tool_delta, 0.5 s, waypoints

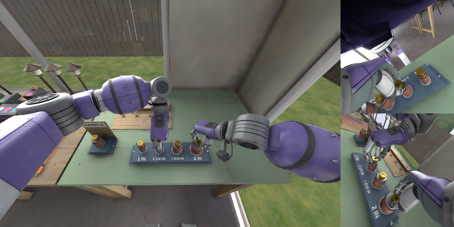R 120 428 227, -1 100 0, -58 0 82, 17, tips 15 31 124, 23 64 125, 6 62 125, -10 43 56. L -50 428 227, 0 100 0, -3 0 100, 17, tips 15 -31 124, 23 -63 125, 6 -64 125, -10 -43 56. Base. Head 0 48. Camera 527, 0 74 67, 100 0 0

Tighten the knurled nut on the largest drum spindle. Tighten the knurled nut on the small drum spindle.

R501501499501499468486t500501500i500500500m500499500r500499501 L500500499500500470486t500499500i499500500m500501500r500500500 B500500500
